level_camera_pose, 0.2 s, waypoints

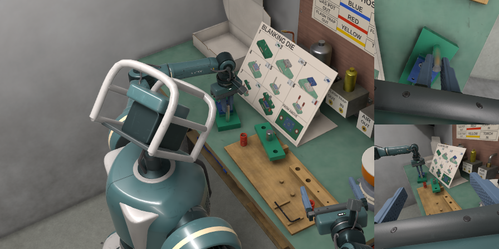R 266 939 760, -8 6 100, 99 -11 8, 110. L 46 1181 1372, 0 100 0, -90 0 -43, 15. Base. Camera 1275, -6 67 74, 100 9 0
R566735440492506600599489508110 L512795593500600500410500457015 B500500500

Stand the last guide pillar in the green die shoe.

R567735441492507599599489508110 L511800593498600500410498457000
